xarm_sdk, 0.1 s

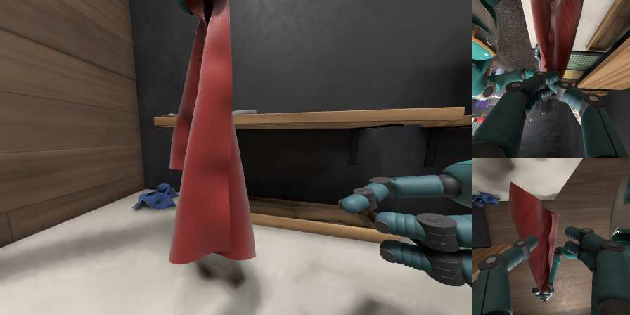R 360 -64 199, -13 95 -27, -99 -14 0, 37, tips 0 -27 145, 12 27 146, -12 26 146. L 377 125 432, 2 -67 -74, 100 2 0, 0, tips 0 4 144, 12 4 143, -12 -3 146. Base. Head 15 8. Camera 198 24 272, 96 26 -14, 26 -97 0
right.set_servo_cartesian([359.9, -64.0, 199.0, -179.3, 74.6, -81.3])
right.set_gripper_position(248)
right.move_thumb(0.0, -27.2, 145.2)
right.move_index(11.5, 26.9, 146.4)
right.move_middle(-11.5, 26.4, 146.4)
left.set_servo_cartesian([377.4, 124.7, 432.4, 179.6, 42.2, 90.7])
left.set_gripper_position(0)
left.move_thumb(0.0, 4.2, 143.9)
left.move_index(11.5, 4.5, 143.5)
left.move_middle(-11.5, -2.6, 146.3)
base.move(0.0, 0.0, 0.0)
head.move(14.9, 7.9)

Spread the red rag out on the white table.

right.set_servo_cartesian([354.7, -41.7, 193.0, -180.3, 78.7, -80.8])
right.set_gripper_position(251)
right.move_thumb(0.0, -27.1, 145.3)
right.move_index(11.5, 27.0, 146.0)
right.move_middle(-11.5, 26.7, 146.5)
left.move_thumb(0.0, -17.5, 130.6)
left.move_index(11.5, 16.2, 136.3)
left.move_middle(-11.5, 17.1, 136.2)
base.move(0.0, 0.3, 0.0)
head.move(15.0, 8.0)
